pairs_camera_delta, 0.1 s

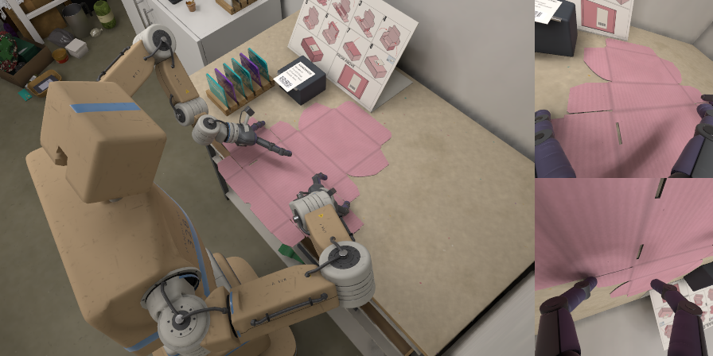R 189 37 1243, 42 -17 89, -63 -76 15, 79, tips 0 -48 146, 0 48 147. L 36 -122 1354, 89 5 46, 37 51 -77, 126, tips 0 102 126, 0 -105 127. Base. Camera 1968, -11 -53 -84

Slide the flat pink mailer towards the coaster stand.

R: position x=-7 y=+3 z=+2 rotation rx=+0.3 ry=-0.7 rz=+0.3 grip=+1 thumb thumb_x=+0 thumb_y=+0 thumb_z=+0 index index_x=+0 index_y=+0 index_z=+0 | L: position x=-2 y=+5 z=-2 rotation rx=-0.5 ry=+0.4 rz=-0.1 thumb thumb_x=+0 thumb_y=+0 thumb_z=+0 index index_x=+0 index_y=+2 index_z=+1 | base forward=+0 left=+0 turn_left=+0.0
